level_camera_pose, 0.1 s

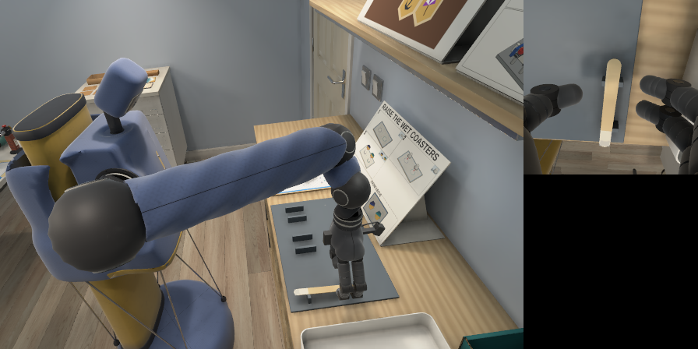R 136 678 556, -2 100 1, 9 1 -100, 60, tips 0 -42 169, 15 40 171, -15 40 171. Base. Camera 746, -5 55 83, 100 8 0
R534669389498600501509501400060t500500500i500500500m500500500 B500500500

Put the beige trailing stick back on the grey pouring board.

R533663392509600501509501400068t500496506i500505506m500505506
